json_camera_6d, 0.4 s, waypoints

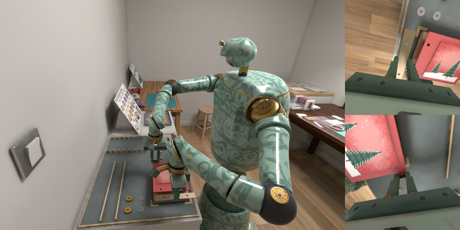R -87 225 873, -6 91 42, -99 0 -13, 18. L 12 302 658, -4 91 42, -13 -42 90, 23. Base. Camera 1462, 5 -91 -42
{"right": {"position": [-0.087, 0.225, 0.873], "rotation": [0.115, 0.422, -0.899, -0.992, -0.003, -0.128], "gripper": 0.018}, "left": {"position": [0.012, 0.302, 0.658], "rotation": [-0.990, 0.017, -0.137, -0.132, -0.418, 0.899], "gripper": 0.023}, "base": [0.000, 0.000, 0.000]}

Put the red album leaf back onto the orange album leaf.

{"right": {"position": [-0.088, 0.234, 0.878], "rotation": [0.108, 0.422, -0.900, -0.993, -0.003, -0.121], "gripper": 0.000}, "left": {"position": [0.012, 0.302, 0.659], "rotation": [-0.990, 0.018, -0.138, -0.133, -0.420, 0.898], "gripper": 0.000}, "base": [0.000, 0.000, 0.000]}
